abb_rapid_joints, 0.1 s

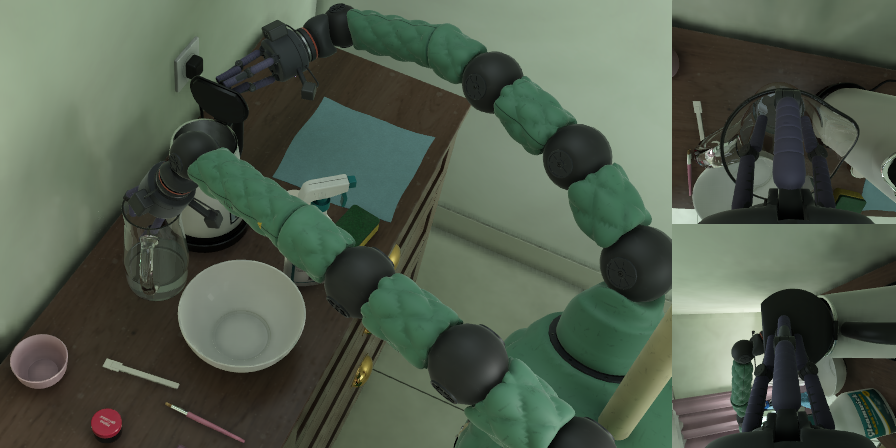R joints 24 60 8 38 67 74 -57, 790 -271 1093, 51 84 -16, 43 -42 -80, 22. L joints -16 74 16 17 -31 56 63, 819 -24 964, 43 1 -90, 55 -79 26, 51. Torso joints 256. Camera 185 860 2338, 19 -59 -78, -90 -42 10
T_ROB_R: MoveAbsJ [24.4,59.6,8.4,37.9,66.8,73.9,-57.4], vmax, fine, tool0;
T_ROB_R: g_MoveTo 21.9;
T_ROB_L: MoveAbsJ [-16.4,73.8,16.0,17.2,-30.7,56.0,63.0], vmax, fine, tool0;
T_ROB_L: g_MoveTo 50.9;
Set_torso [255.6];

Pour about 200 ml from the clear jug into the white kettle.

T_ROB_R: MoveAbsJ [24.4,59.7,8.3,37.8,66.5,73.8,-57.4], vmax, fine, tool0;
T_ROB_R: g_MoveTo 0.4;
T_ROB_L: MoveAbsJ [-16.2,73.6,17.0,17.4,-31.0,55.2,63.4], vmax, fine, tool0;
T_ROB_L: g_MoveTo 40.9;
